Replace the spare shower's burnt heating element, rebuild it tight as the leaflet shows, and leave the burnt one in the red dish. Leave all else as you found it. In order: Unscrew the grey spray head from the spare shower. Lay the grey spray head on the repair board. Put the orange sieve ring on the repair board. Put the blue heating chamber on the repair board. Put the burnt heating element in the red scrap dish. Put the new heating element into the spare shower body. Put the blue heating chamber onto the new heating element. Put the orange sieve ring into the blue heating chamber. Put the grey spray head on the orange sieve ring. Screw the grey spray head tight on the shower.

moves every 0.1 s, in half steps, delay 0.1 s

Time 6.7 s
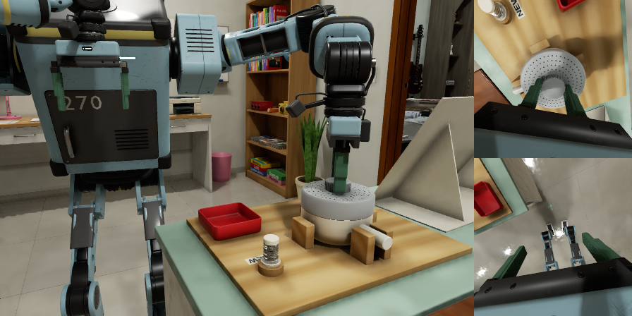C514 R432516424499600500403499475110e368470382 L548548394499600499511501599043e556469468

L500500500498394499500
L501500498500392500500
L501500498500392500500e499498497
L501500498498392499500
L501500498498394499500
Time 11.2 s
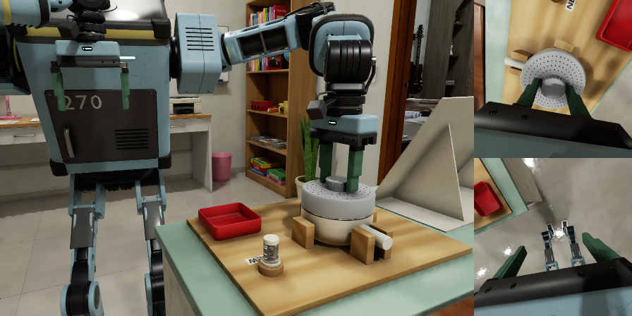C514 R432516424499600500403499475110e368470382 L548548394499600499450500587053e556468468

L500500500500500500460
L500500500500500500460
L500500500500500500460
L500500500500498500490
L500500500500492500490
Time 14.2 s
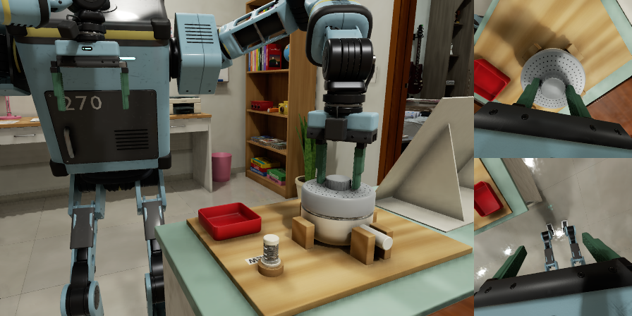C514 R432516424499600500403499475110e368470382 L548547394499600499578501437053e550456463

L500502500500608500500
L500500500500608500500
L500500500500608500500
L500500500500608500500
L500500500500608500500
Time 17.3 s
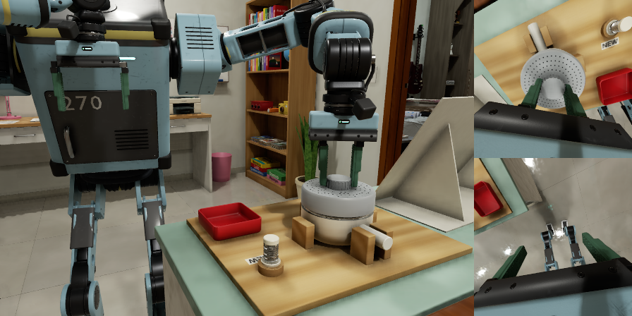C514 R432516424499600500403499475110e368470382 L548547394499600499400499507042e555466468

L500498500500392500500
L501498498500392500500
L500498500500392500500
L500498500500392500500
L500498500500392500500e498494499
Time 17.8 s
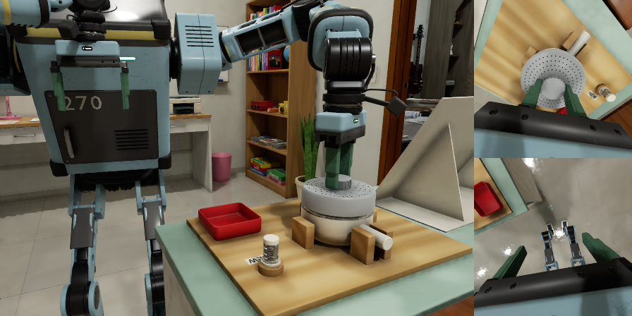C514 R432516424499600500403499475110e368470382 L548547394499600499443499418042e553462466

L500498500500392500500
L500498500498392499500
L500498500498392499500
L501498498500392500500
L501498498500392500500
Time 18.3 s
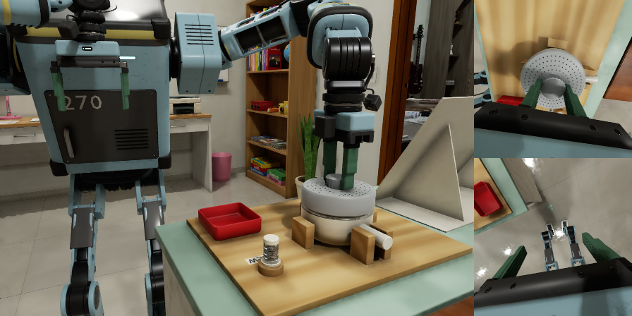C514 R432516424499600500403499475110e368470382 L548547394499600499543500410042e552459465

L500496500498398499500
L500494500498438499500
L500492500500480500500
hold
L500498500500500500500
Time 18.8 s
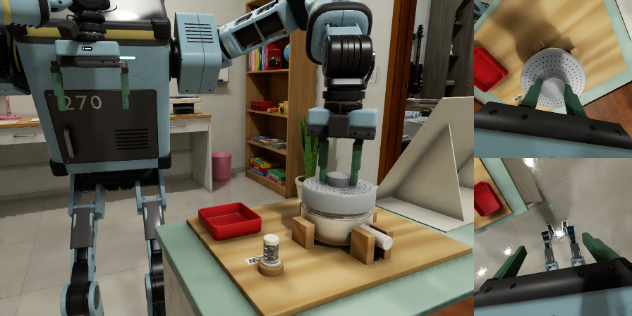C514 R432516424499600500403499475110e368470382 L548546394499600499591501458042e550456464

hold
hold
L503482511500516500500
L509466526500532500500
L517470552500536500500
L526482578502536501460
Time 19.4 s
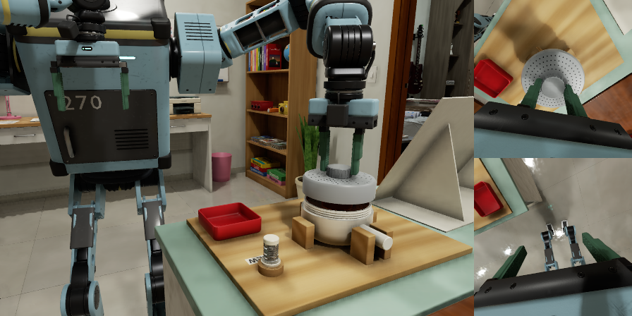C514 R432516423499600500403499475110e368470382 L550541398499600499583500444044e551455468

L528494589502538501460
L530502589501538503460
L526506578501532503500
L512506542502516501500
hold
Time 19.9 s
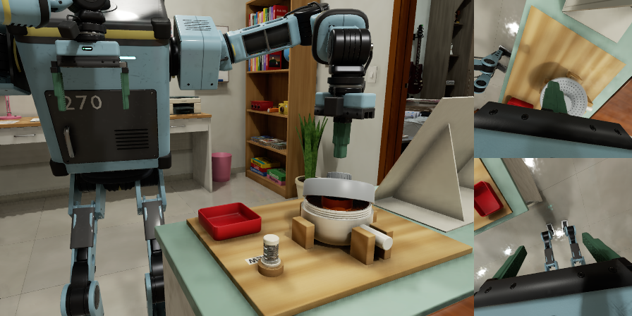C514 R432516424499600500403499475110e368470382 L557540420498600499561500421000e559463494

hold
L498500493500500500540
L498498487500500500540
L497498478500500500540
L493500470498500499540
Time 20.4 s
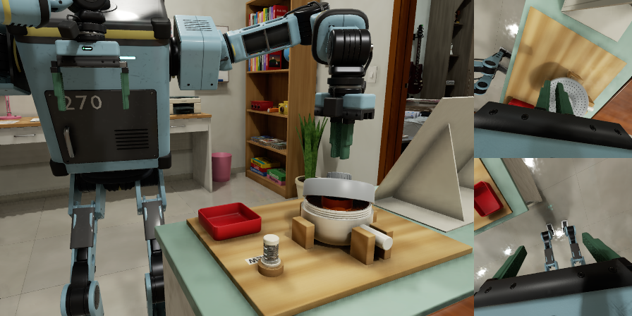C514 R432515424499600500403499475110e368470382 L557539418499600499561500421019e559462493

L489500463482500505536
L488500458465500512500
L488502460458500514500
L488502460460500514500
L491506470469500511500
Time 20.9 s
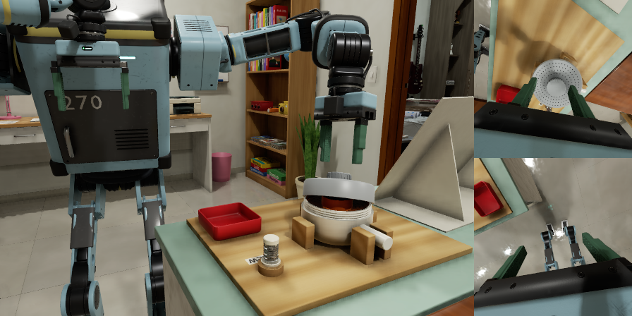C514 R432515424499600500403499475110e368470382 L554540408490596474561485422062e560467496

L493510481479500506500
L497508491489500503500
hold
hold
L500506500
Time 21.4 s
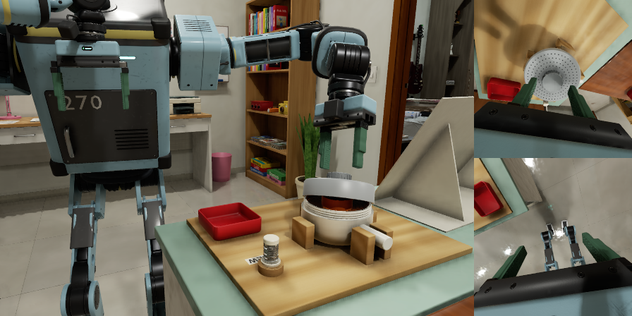C514 R432516424499600500403499475110e368470382 L553541404486591462562478425062e561474501

L499510497499500502500
L497514495
L498516493
L498518493
L498516493
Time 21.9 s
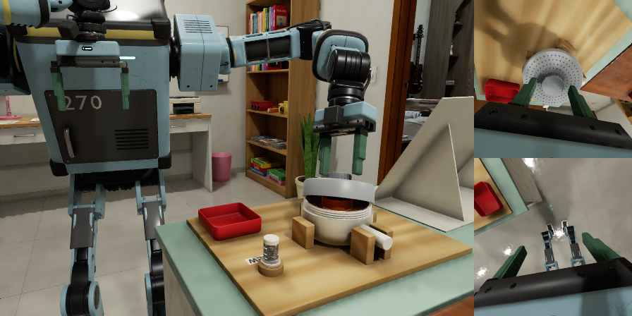C514 R432516424499600500403499475110e368470382 L552544403485591461563478425062e561473499

L497512495
L499506497
hold
hold
L500500500500500500460
L500500500500500500460
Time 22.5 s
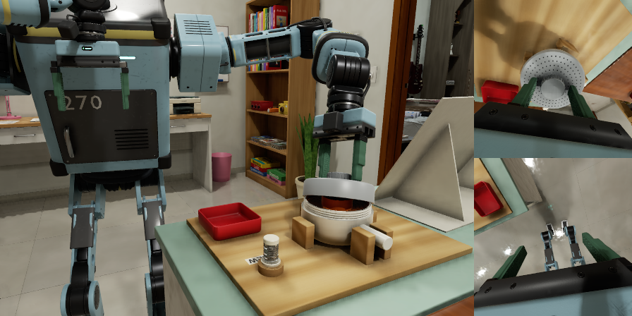C514 R432516424499600500403499475110e368470382 L552547402485591461562478425062e561472497

L500500500500500500460
L500500500500500500460
L500500500500500500490
L500500500500500500490
L500500500500500500490
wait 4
L499494502
L501486503
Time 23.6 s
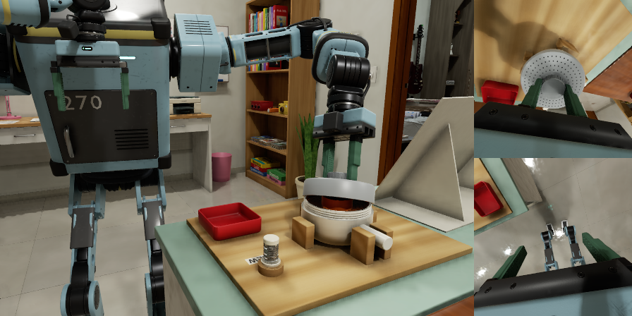C514 R432516424499600500403499475110e368470382 L552547402485591461562478425042e561472497

L501482503
L501480503503500499500
L501482498514500494500
L498482493528500490500
L497484491533500488500
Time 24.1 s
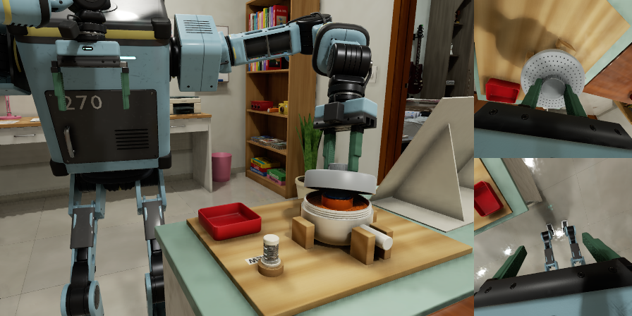C514 R432515424499600500403499475110e368470382 L552542402488594468562482423042e560469496

L497486489533500488500
L499490489533500488500
L499494491531500489500
L498498493519500493500
L499498497
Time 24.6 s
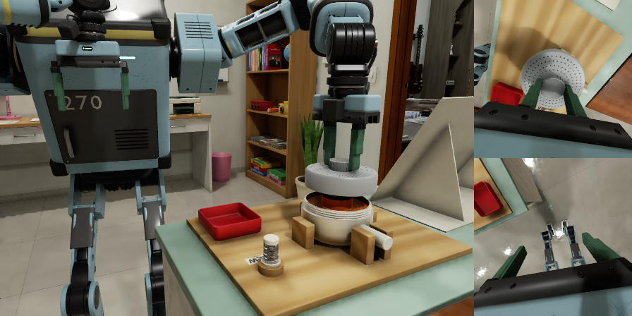C514 R432516424499600500403499475110e368470382 L551540399499600498561500420042e553455473

hold
hold
L504498514500510500500
L509496532500518500500
L516496554500520500500
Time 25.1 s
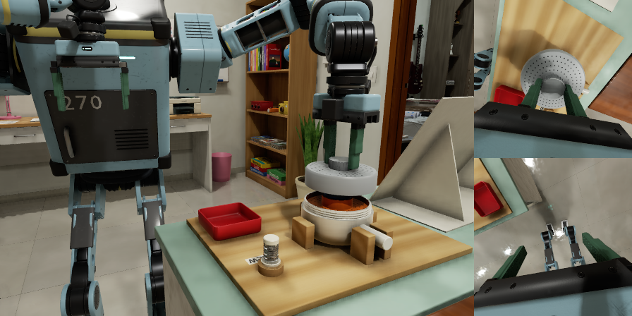C514 R432516424499600500403499475110e368470382 L551540400499600499558500419042e553454472

L522498568499522502500
L522502574499522502500
L520504574502522501500
L521508572502522501500
L520516569502522501500
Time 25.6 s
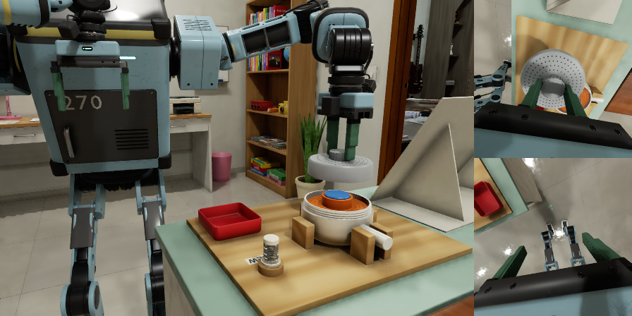C514 R432516424499600500403499475110e368470382 L558539420499600499538499408042e559461493

L515538557502522501500e511594564
L511560539500522500500e506612546
L505572523501520498500e502566520
L501572509501520498500e502492492
L501560503501522498500e504464476
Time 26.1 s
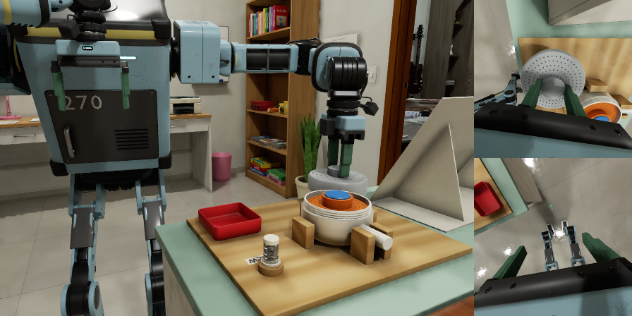C514 R432515424499600500403499475110e368470382 L562553432499600499519499402042e561484509

L502546501500522500500
L502532501500520500500
L500518500500518500500
L501508498500512500500
hold
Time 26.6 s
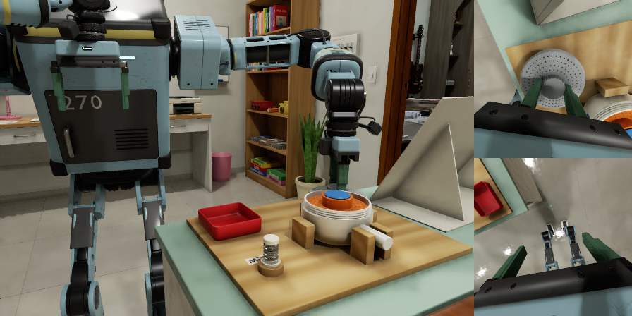C514 R432515424499600500403499475110e368470382 L562562432499600499501499400043e561478504

hold
L501500498500500500500
hold
hold
hold
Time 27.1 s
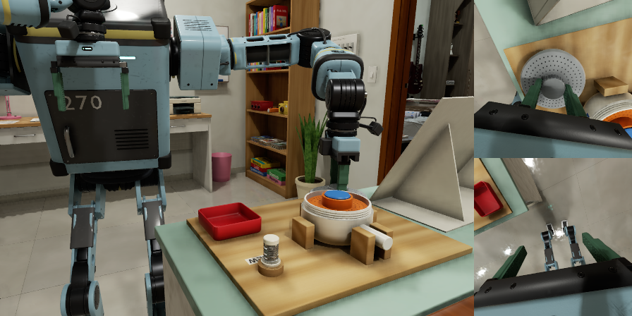C514 R432516424499600500403499475110e368470382 L562562431499600499499499400042e561477503

hold
L499502502500498500519
hold
hold
hold
L499492497500502500500
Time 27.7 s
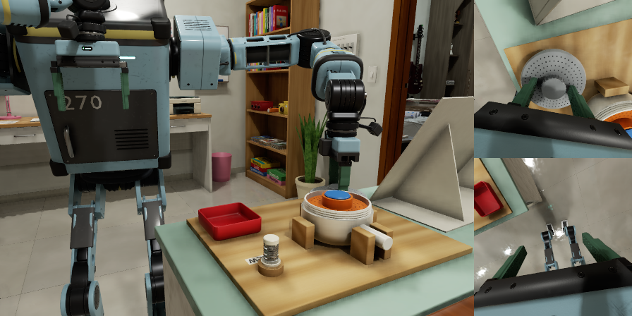C514 R432516424499600500403499475110e368470382 L562563432499600499499499400061e561478503

L497474495
L494456486502502501508
L486440464502500501500
L481436441
L477458428
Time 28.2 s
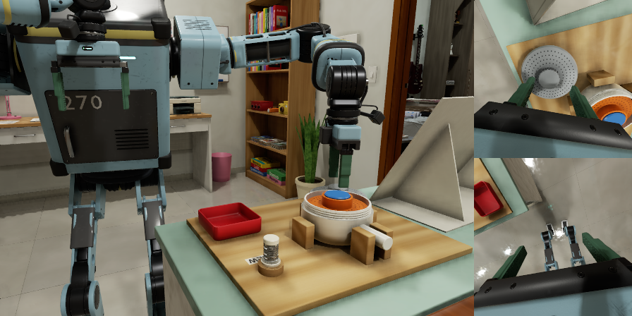C514 R432515424499600500403499475110e368470382 L560554427499600499498499400069e561472500

L475482421
L474496418
L473498420498500499500
L474498424
L478498432
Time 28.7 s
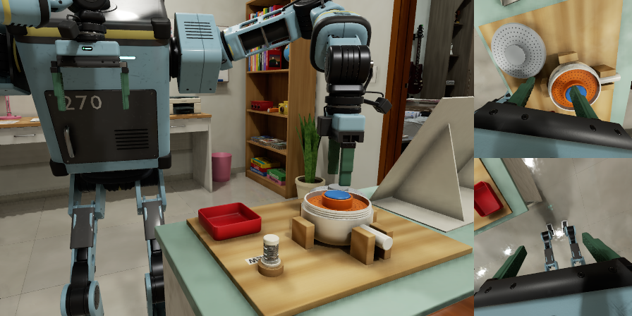C514 R432516424499600500403499475110e368470382 L552548406499600500498500400069e555459476

L484500451
L491500470
L496498486
hold
hold
